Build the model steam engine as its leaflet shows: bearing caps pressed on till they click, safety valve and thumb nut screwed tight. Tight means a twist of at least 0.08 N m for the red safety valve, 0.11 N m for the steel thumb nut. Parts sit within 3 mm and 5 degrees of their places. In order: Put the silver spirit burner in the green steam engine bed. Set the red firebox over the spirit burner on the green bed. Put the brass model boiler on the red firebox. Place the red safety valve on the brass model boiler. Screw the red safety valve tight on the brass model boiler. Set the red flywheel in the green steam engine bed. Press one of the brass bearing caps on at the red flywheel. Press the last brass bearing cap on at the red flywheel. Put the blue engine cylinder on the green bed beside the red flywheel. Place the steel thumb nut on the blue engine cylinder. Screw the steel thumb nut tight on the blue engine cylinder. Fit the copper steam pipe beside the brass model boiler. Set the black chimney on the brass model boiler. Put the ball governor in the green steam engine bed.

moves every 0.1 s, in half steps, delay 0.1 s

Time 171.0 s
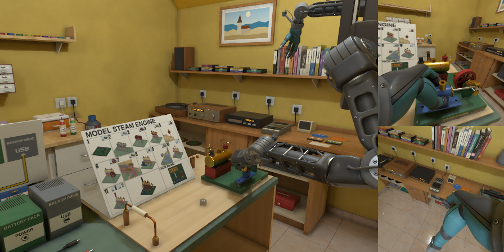C513 R630480636451587498559535573096t515488623i521606624m504606625r487607622e720434576 L554596496532578554576513437013t514467623i525437625m506441624r490457556e606551379

hold
hold
hold
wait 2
L500498500498498500500t507473489i496519493m499509496
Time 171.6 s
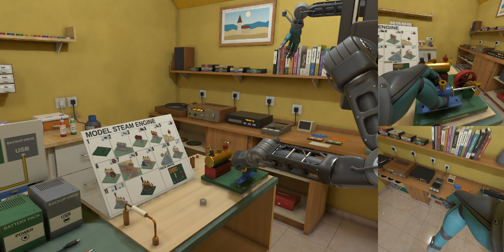C513 R630480636451587498559535573096t515488623i521606624m504606625r487607622e720434576 L554596496530577556577515438013t515467623i525437625m506441624r490457556e606550379

L500498500496494501500
L500500500493494503500
L500502500
L498502500
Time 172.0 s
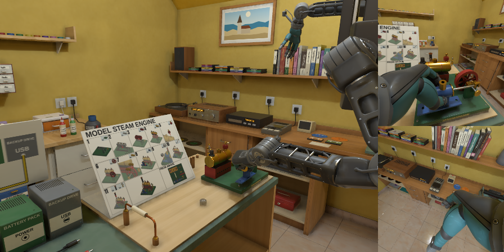C513 R630480636451587498559535573096t515488623i521606624m504606625r487607622e720434576 L554597496528579554579513440013t515467624i524436625m505442624r490457556e610552381

L498502500
L500504500
hold
L500502500
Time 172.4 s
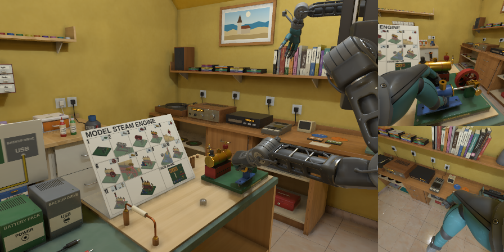C513 R630480636451587498559535573096t515488623i521606624m504606625r487607622e720434576 L554597496528579554579513440013t515467624i524436625m505442624r490457556e610552381

L500502500
L500506500
L500508500
L500512500
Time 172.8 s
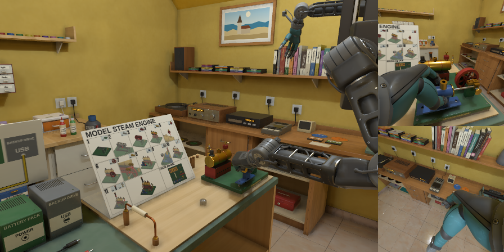C513 R630480636451587498559535573096t515488623i521606624m504606625r487607622e720434576 L554598496528579554579513440013t516467624i524436625m505442624r490457556e610553381

L500498500
hold
hold
hold
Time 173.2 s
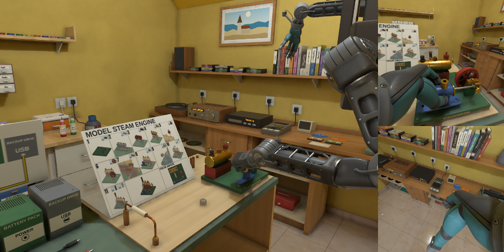C513 R630480636451587498559535573096t515488623i521606624m504606625r487607622e720434576 L554598496528580554579513440012t518467623i523438625m505442624r490457556e610552381

hold
Lt502474489
hold
L496500501502502500500
L494500501502506498500
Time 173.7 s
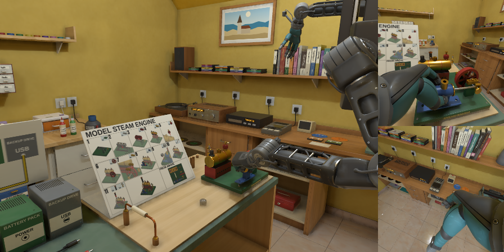C513 R630480636451587498559535573096t515488623i521606624m504606625r487607622e720434576 L554598496528579554578513439012t517467623i523438625m505441624r490457556e609552381

hold
hold
hold
Lt501474489
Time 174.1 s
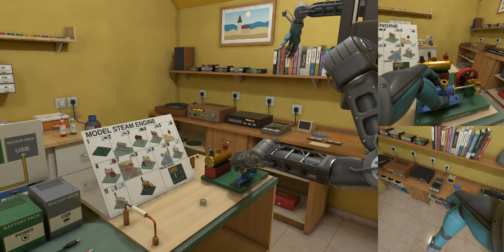C513 R630480636451587498559535573096t515488623i521606624m504606625r487607622e720434576 L554598496530579554577513438011t518467623i523439625m505441624r490457556e606552380

hold
L500500500
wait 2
L500498500499502496500
L498496500497502493500
L498496500497502493500
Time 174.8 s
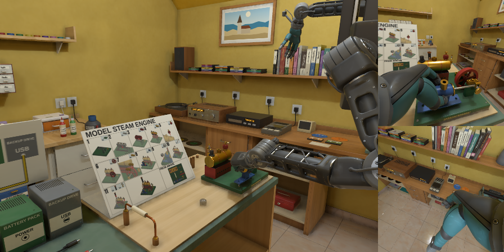C513 R630480636451587498559535573096t515488623i521606624m504606625r487607622e720434576 L554598496532579553577511437011t517467623i523439625m505441624r490457556e605552380

L500496500497502493500t501475489
hold
hold
hold
